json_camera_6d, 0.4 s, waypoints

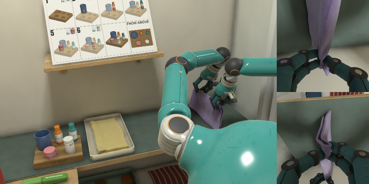R 363 58 1215, -1 66 75, -97 18 -18, 0, tips 0 -2 142, 12 14 145, -12 12 147. L 309 -6 1394, -31 70 64, -93 -9 -36, 4, tips 0 8 143, 12 -14 145, -12 -13 146. Base. Camera 703, -6 -91 -42
{"right": {"position": [0.363, 0.058, 1.215], "rotation": [0.257, 0.730, -0.633, -0.966, 0.184, -0.180], "gripper": 0.000, "thumb": [0.000, -0.002, 0.142], "index": [0.012, 0.014, 0.145], "middle": [-0.012, 0.012, 0.147]}, "left": {"position": [0.309, -0.006, 1.394], "rotation": [0.195, 0.711, -0.675, -0.930, -0.086, -0.358], "gripper": 0.004, "thumb": [0.000, 0.008, 0.143], "index": [0.012, -0.014, 0.145], "middle": [-0.012, -0.013, 0.146]}, "base": [0.000, 0.000, 0.000]}

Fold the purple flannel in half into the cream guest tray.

{"right": {"position": [0.363, 0.059, 1.214], "rotation": [0.258, 0.732, -0.630, -0.966, 0.182, -0.184], "gripper": 0.000, "thumb": [0.000, 0.016, 0.131], "index": [0.012, 0.003, 0.140], "middle": [-0.012, -0.009, 0.137]}, "left": {"position": [0.308, -0.013, 1.394], "rotation": [0.183, 0.727, -0.661, -0.922, -0.106, -0.372], "gripper": 0.000, "thumb": [0.000, -0.012, 0.132], "index": [0.012, 0.000, 0.139], "middle": [-0.012, 0.006, 0.138]}, "base": [0.000, 0.000, 0.000]}
